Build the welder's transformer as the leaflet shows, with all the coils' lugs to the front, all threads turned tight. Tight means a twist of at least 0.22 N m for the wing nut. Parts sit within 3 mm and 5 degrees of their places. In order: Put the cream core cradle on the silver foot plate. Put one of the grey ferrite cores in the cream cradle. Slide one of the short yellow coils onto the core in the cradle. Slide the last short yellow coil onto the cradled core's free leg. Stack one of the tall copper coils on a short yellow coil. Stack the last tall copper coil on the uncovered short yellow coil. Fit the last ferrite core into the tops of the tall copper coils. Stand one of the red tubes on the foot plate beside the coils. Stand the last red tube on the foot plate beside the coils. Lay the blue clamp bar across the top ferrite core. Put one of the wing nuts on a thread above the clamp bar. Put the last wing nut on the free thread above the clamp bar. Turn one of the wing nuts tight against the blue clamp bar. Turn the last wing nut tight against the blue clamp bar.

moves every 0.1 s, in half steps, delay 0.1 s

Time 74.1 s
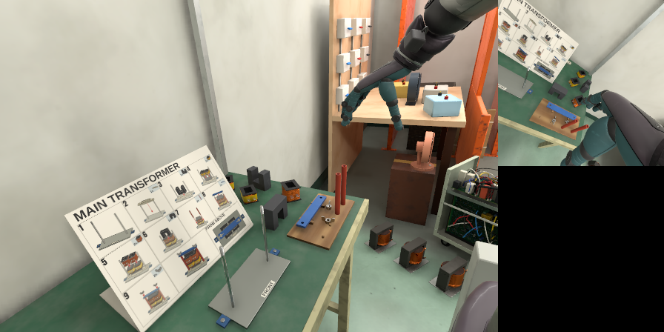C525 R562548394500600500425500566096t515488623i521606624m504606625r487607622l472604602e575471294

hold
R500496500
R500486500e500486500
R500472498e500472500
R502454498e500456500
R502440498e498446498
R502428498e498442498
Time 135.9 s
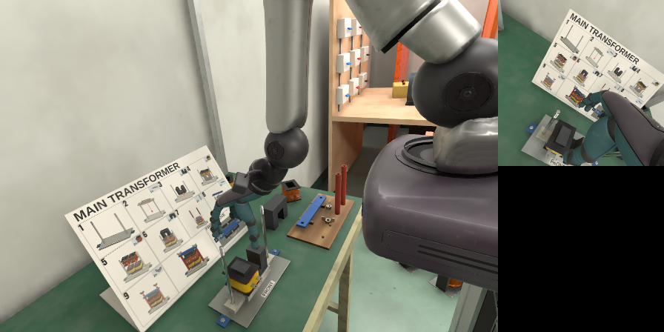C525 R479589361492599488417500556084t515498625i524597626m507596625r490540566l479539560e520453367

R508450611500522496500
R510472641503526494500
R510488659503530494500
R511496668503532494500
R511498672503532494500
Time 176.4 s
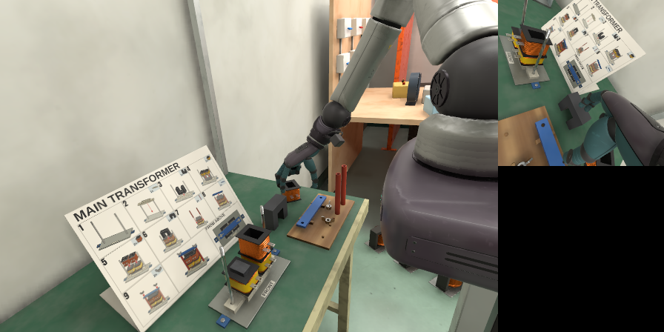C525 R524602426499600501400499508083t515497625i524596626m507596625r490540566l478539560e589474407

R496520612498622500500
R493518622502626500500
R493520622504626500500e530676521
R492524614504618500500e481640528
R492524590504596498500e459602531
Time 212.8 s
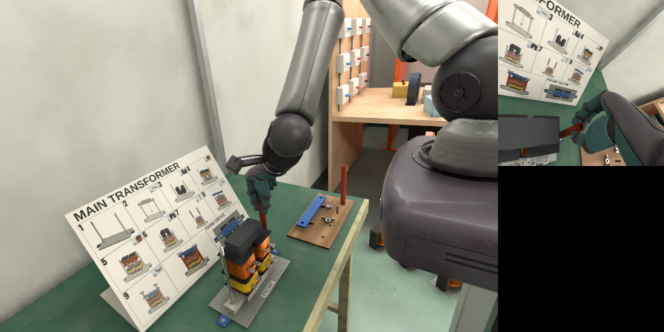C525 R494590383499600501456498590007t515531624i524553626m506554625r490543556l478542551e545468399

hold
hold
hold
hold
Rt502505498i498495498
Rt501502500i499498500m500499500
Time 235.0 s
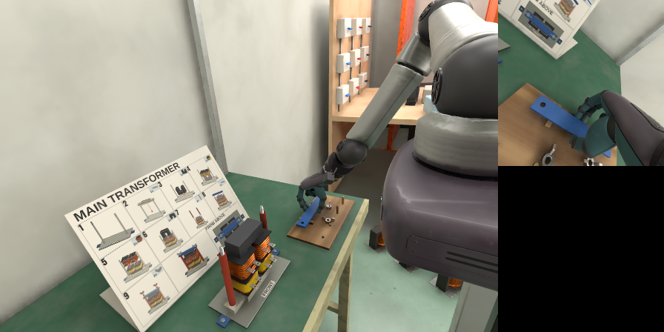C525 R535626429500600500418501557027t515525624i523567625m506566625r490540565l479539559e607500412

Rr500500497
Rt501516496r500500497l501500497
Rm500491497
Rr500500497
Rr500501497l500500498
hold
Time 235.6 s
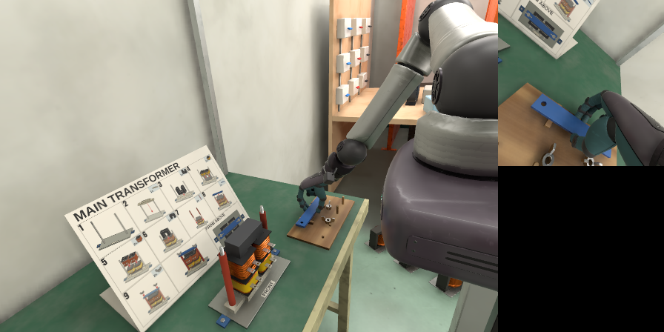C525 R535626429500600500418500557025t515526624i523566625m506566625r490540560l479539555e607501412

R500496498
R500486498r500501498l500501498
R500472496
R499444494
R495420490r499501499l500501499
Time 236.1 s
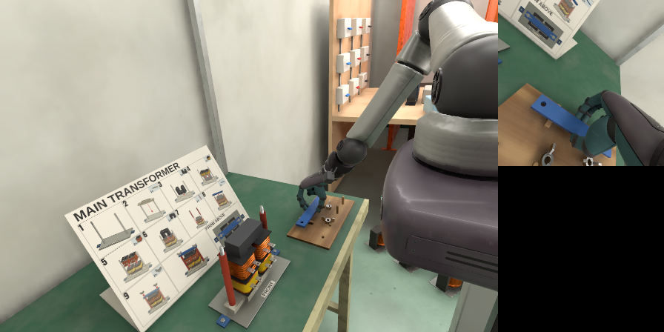C525 R535625429500600500418501557025t515526624i523567625m506566625r490541557l479540552e607499412

R484394478
R473378463
R457370446
R446368431
R439372420
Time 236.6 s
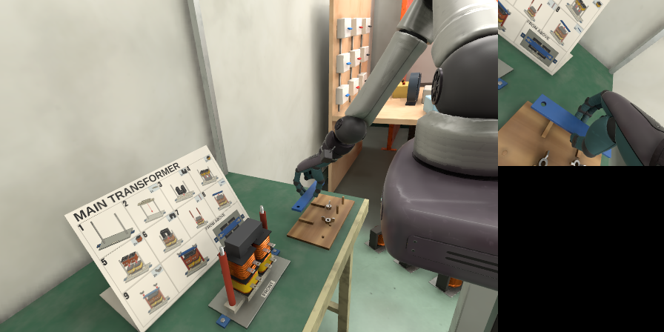C525 R531606425500600500418500557025t515526624i523567625m506566625r490542556l478541551e602480406

R431376412500498500500
R426388403
R421400397498498500500
R414416388
R410432384
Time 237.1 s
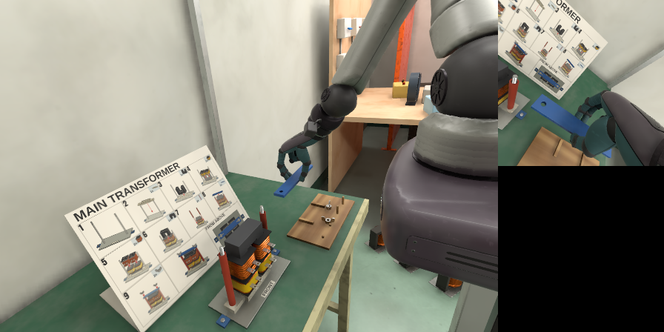C525 R518584409500600500418500557025t515526624i523567625m506566625r490542556l478541551e585455392

R404452377500498500500e389446420
R404470377e389468436
R403496375e382494468
R404516377500498500500e374516491
R412532384e373536509
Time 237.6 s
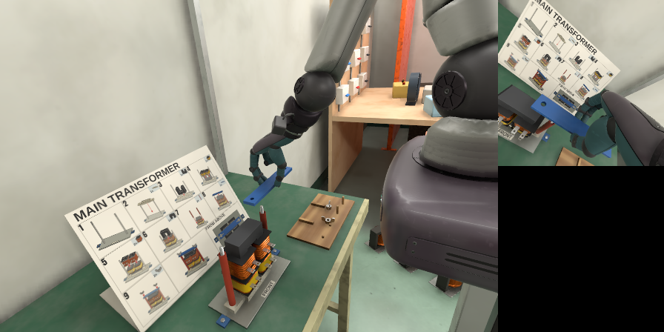C525 R499575386501600500417501556025t515526624i523567625m506566625r490542556l478541551e563445378

R423538397e380546514
R443534421e402546513
R463528445
R481516468
hold
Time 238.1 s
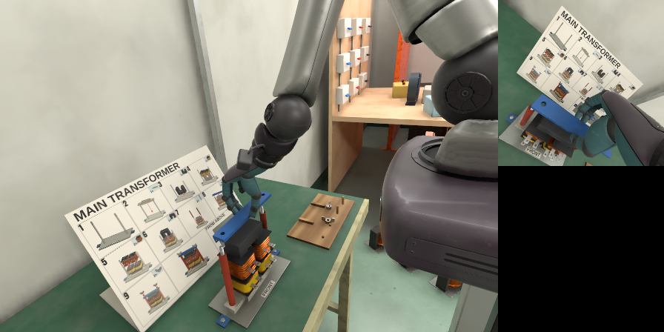C525 R485581368501600500417501555025t515526624i523567625m506566625r490542556l478541551e542452380

Rt500516496i500493498r500501499l500501500
hold
hold
hold
hold
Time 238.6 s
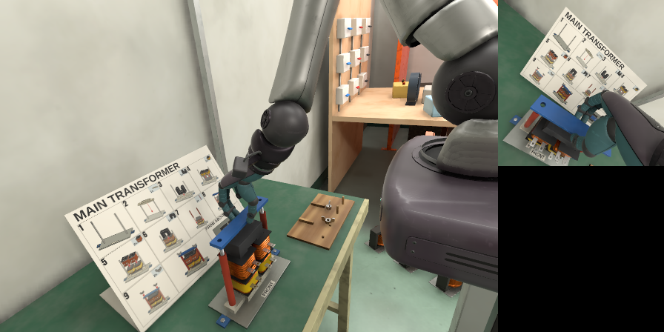C525 R483583366501600500417501555025t515526624i524566625m506566625r490543556l478542551e539453381

R504498502
hold
hold
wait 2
R504500500500502500500
R504502500500504502500
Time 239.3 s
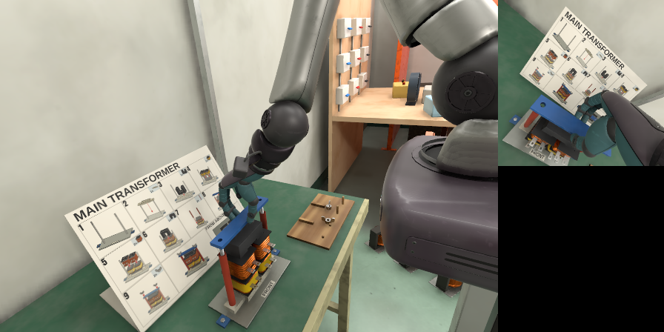C525 R483583366501600500417501555025t515526624i524566625m506566625r490543556l478542551e540454381

R504504498
R504504498
R504506498500502500500
R502510500
R502514500
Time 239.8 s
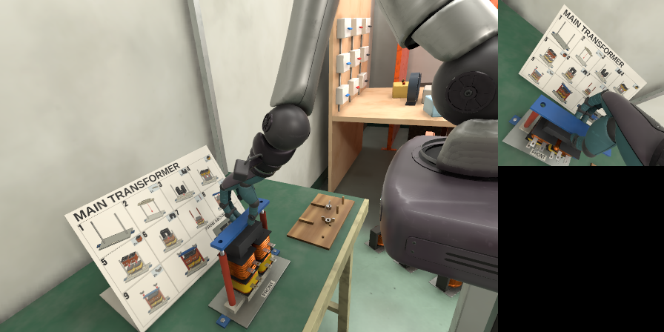C525 R484584366500600499418500557025t515526624i524566625m506566625r490543556l478542551e539455382

R502516500
hold
hold
hold
hold
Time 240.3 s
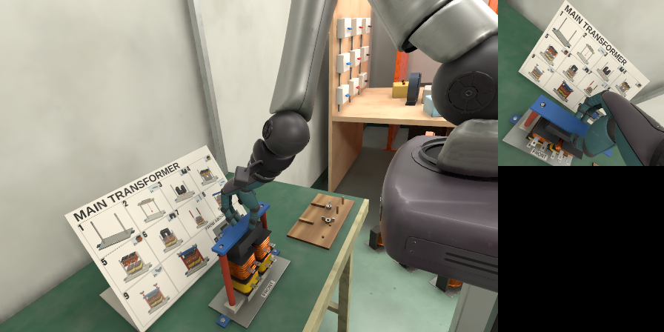C525 R484587366500600500418501557025t515526624i524566625m506566625r490543556l478542551e536458384

R502502500
R502508500
R502512500
R502512500
hold
hold
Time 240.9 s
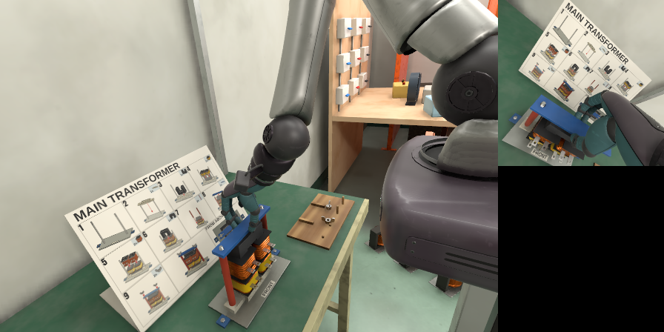C525 R484589366500600500418501557025t515526624i524566625m506566625r490543556l478542551e535460386

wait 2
R502500500t501508498i499497499m500495498
Rt501500500i500499500m500499500
Rt500498500i500502500m500502500
Rt500496500i500504500m500505500
Rt500493500i500510500m500511500r500499502l500499501
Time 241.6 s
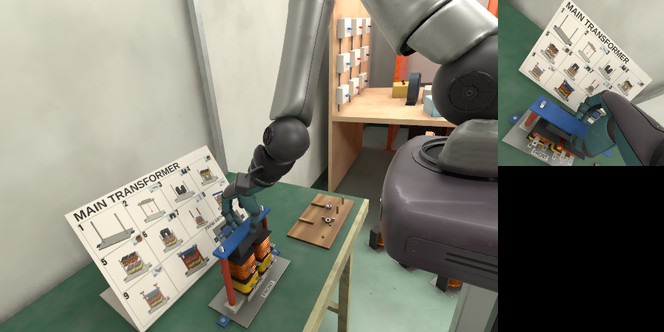C525 R484589366500600500418500557028t515524624i524567625m506566625r490543556l478542551e534460386

Rt500493500i500508500m500511500r501497503l501498505
Rt500496500m500506500r500499505l500499503
Rm500501500r500499503l501498505
Rr499501505l501499504
Rr500499505
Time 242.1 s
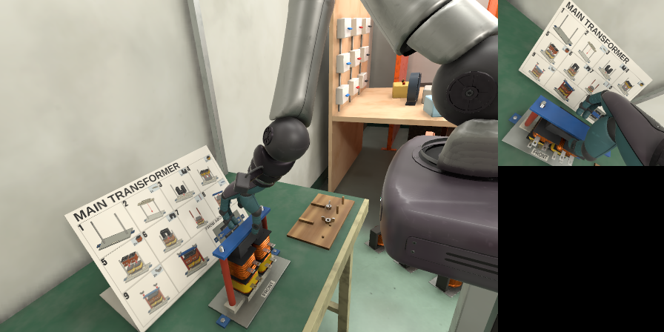C525 R484589366500600500418501557044t515517624i524576625m506577625r490541560l478540555e534460386

Rr500499505
Rl500500502
hold
hold
R502486500t500505500i500496500m500495500
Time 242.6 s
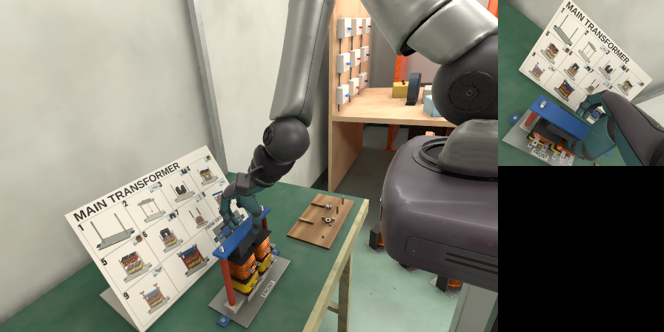C525 R484589366500600500418501557044t515517624i524576625m506577625r490540566l478539560e534460386

R502470500
R502440498m500495500
R504416500t500504500i500496500m500496500e568418430
R514402505500494500500
R527406516500488500500t500504499i500499500m500498499r500500499l501500499
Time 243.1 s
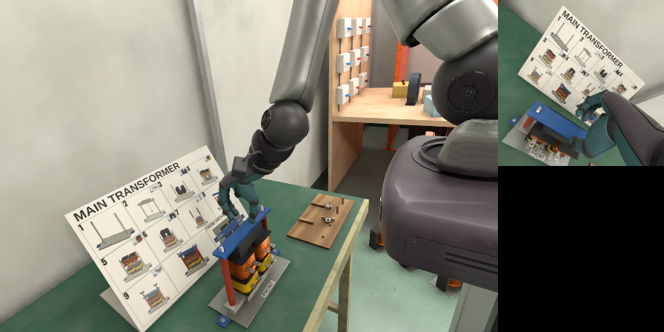C525 R484581367500600500418500557033t515523624i524571625m506570625r490540566l478539560e539453381

R549434536498476500500t500501500i500499500m500499500r500501500l501500500
R571468554498466500500t501505499i500499500m500497499r500500499l500500499
R590506568496456498500t500499501m500500501r500500501l500500501
R600528573498452498500t500505499i500498500m500498499r500500499l500500499
R606548578498448498500t500498501i500500501m500501501r500500501l500500501
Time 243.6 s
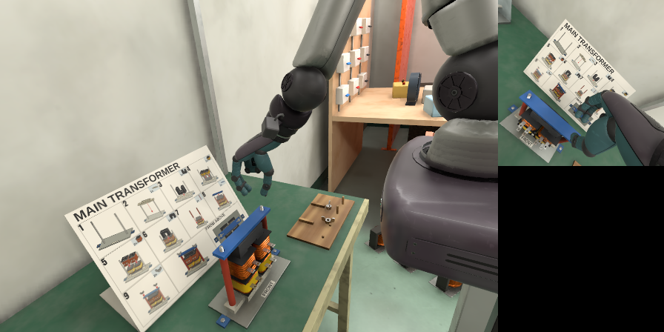C525 R492571373501600499410501544026t515527624i524569625m506568625r490540566l479539559e560442372

R611562584498442500500m500501500
R615574590498434502500
R616584593498430504500
R618592595500432504500e676642576
R616600593502434502500e648642555
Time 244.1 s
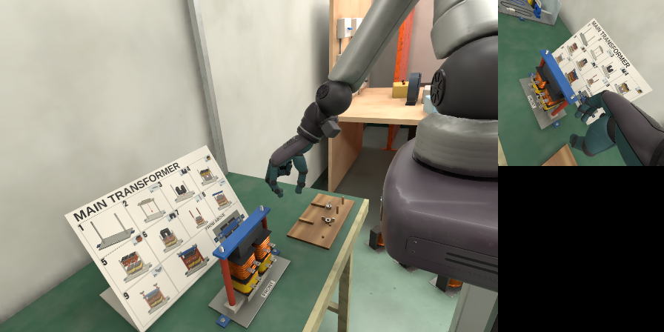C525 R515585391502600497400502501029t515525625i524569626m506569625r490540567l478539560e590459395

R611606588502438502500
R605612586502444502500
R597614581502450502500
R590610574502456502500
R575598561502464500500
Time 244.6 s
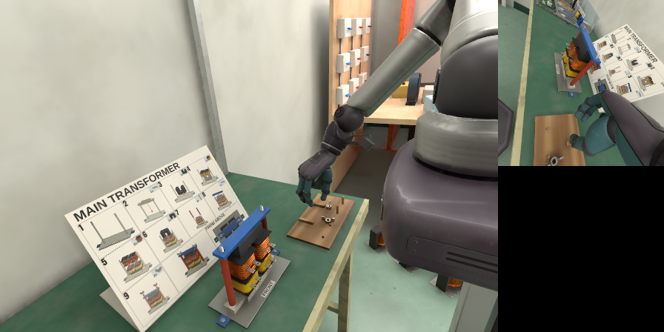C525 R535605408500600499407500463029t515525625i524569626m506569625r490540567l478539560e615486403

R554576543502472500500
R536552527
R519528514502490500500
hold
hold
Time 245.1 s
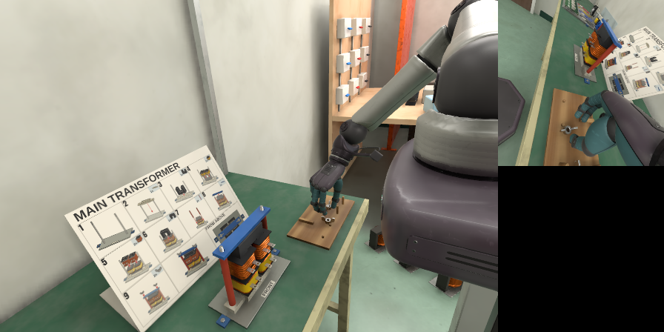C525 R544618415500600500414499450029t515525625i524569626m506569625r490540567l478539560e620501406

hold
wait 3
R496498496
hold
hold
hold
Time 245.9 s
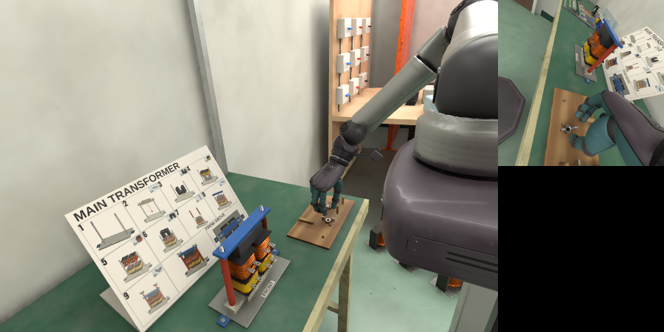C525 R544618415500600500414500449029t515525625i524569626m506569625r490540567l478539560e620502406

hold
R498506498
R500516498
R500536498
R500552498t500506499i500493499m500495500
R500554496
R500546498t500506500i500494500m500495500
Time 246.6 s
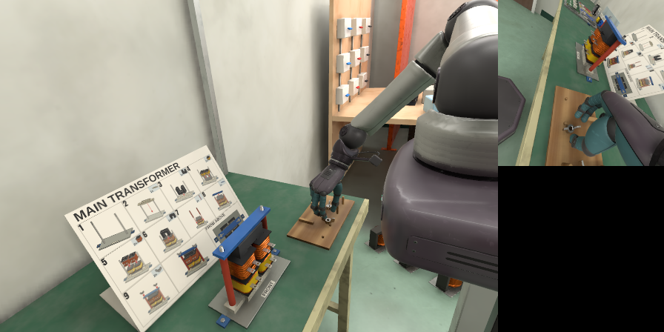C525 R544622415500600500414500449027t515526625i524568626m506568625r490540567l478539560e619505407

Ri500496500m500495500
R500514498t500503500i500496500m500495500
Rt500504500i500495500m500495500
Rt500505500i500497500m500495500
Rt499500500i500501500m500495500
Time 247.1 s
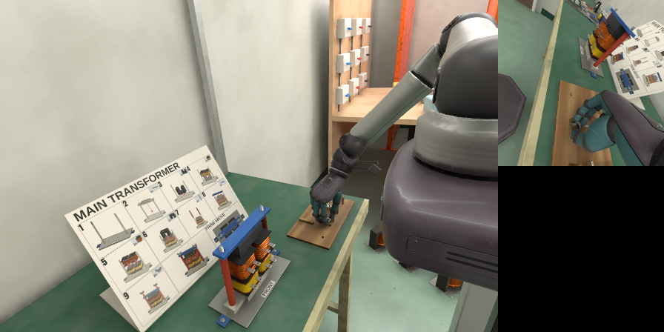C525 R544628415500600500414500449012t515532624i524560626m506560625r490540567l478539560e618510408

Rt500503499i499498499m500499499r500500499l501500499
Rt500507497i499495498m500498498r500500498l501500498
Rt501512496i499493498m500496497r500500497l501500497
Rr500500497
Rt500506498i499496499m499496498r500500497l501500497
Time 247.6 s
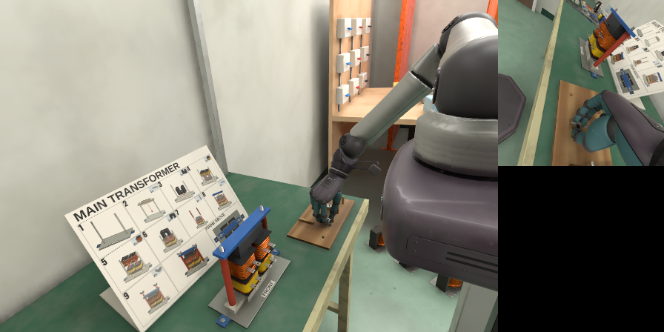C525 R544628415500600500414500449009t516534624i524559625m507559625r490540565l479539558e618510408

Rr500500497
Rr500500497l500500498
Rm500497499r500500497l500500498
hold
Rr500501497l500501498
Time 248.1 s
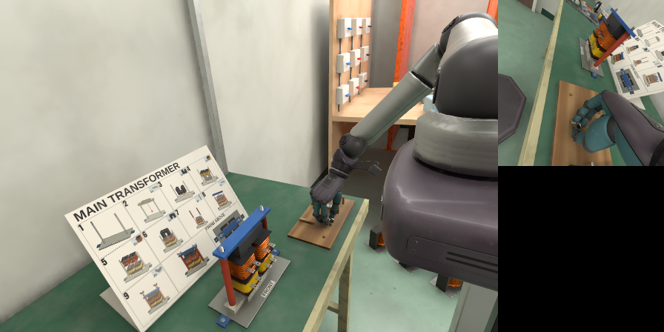C525 R544628415500600500414500449009t515534624i523558625m506558625r490540560l479539555e618510408

hold
R498498498
R496488496r500501499l500501499
R491474493500496500500
R481448486500492500500
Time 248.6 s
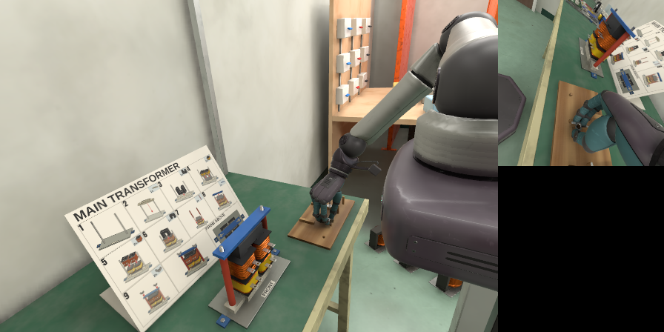C525 R544628415500600500414500449009t515534624i523558625m506559625r490541558l478541552e618510408

R470422477500486500500r499501499l500501499
R457396468500480500500
R445378459500474500500
R438368452500472498500
R430366450500472498500
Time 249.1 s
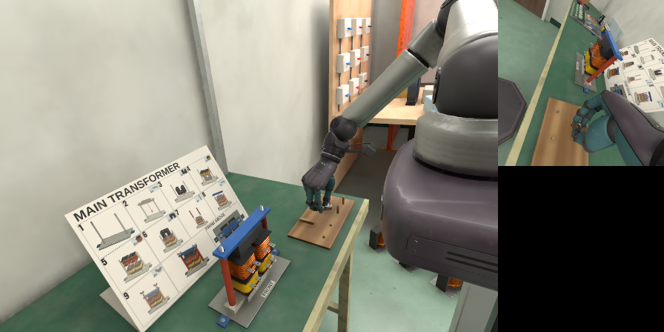C525 R537611410500600500420500440009t515534624i523558625m506559625r490542557l478542551e615498408

R425372445500476500500
R417380440500478500500t499508498i500496499r500501499
R406396431500482500500t500509497m500496498
R396412427498482500500t500510497i500495498m500495498
R386436422498478500500i499495498
